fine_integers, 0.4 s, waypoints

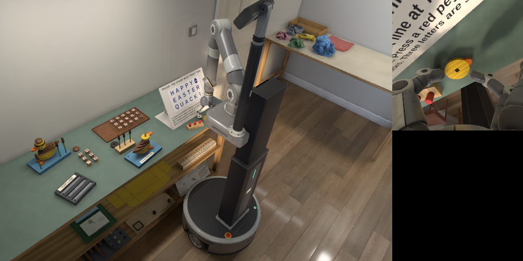R 364 -138 837, -11 5 -99, -63 -78 3, 50, tips 0 -38 159, 30 124 157, 0 35 162, -30 125 157. Base. Camera -641 1210 2202, 47 -58 -67, -73 -68 8
36442,-13839,83737,-29452,10412,1916,4961,0,-3752,15948,3034,12422,15675,0,3539,16151,-3034,12482,15667,0,0,0

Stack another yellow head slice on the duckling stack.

36361,-13822,82984,-29457,10418,1894,4938,0,-3743,15961,3034,12429,15667,0,3568,16160,-3034,12489,15659,18,0,1
